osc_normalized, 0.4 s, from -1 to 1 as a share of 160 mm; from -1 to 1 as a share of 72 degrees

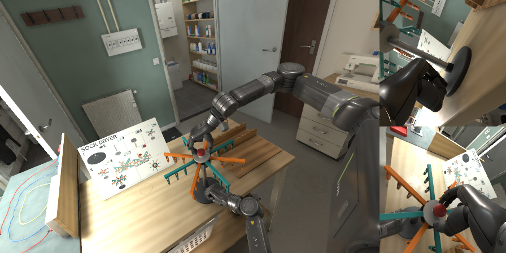R 497 -75 267, 0 0 -100, 84 55 0, 41, tips 15 19 124, 23 75 125, 6 74 125, -10 40 67, -22 39 60. L 460 -30 20, 63 22 -74, -75 41 -52, 0, tips 21 -44 80, 17 -51 125, 6 -43 75, -10 -40 66, -22 -38 60. Base. Camera 168 351 758, 55 -62 -56, -81 -57 -15

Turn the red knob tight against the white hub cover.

[0.016, 0.023, -0.016, 0.001, -0.003, 0.105, 0.17, 0.000, 0.000, 0.000, 0.000, 0.000, 0.000, 0.000, 0.000, 0.000, 0.000, 0.000, 0.000, 0.000, 0.000, 0.000, 0.000, 0.000, 0.000, 0.000, 0.000, 0.000, 1.00, 0.000, 0.000, 0.000, 0.000, 0.000, 0.000, 0.000, 0.000, 0.000, 0.000, 0.000, 0.000, 0.000, 0.000, 0.000, 0.000, 0.000, 0.000]
